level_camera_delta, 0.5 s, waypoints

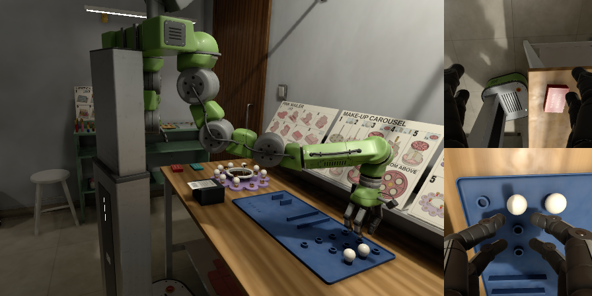R 452 446 774, -1 100 1, -90 -1 -44, 29, tips 18 -22 147, 18 23 147, -18 22 147, -18 -22 146. L -395 388 1612, 0 100 0, 94 0 34, 126, tips 18 74 147, 18 -74 147, -18 -74 147, -18 74 147. Base. Camera 539, 1 25 97, 100 -4 0

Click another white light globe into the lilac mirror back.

R512546480499499499501t500500500i500501500m500500500r500500500 L500500500500500500500 B500500500
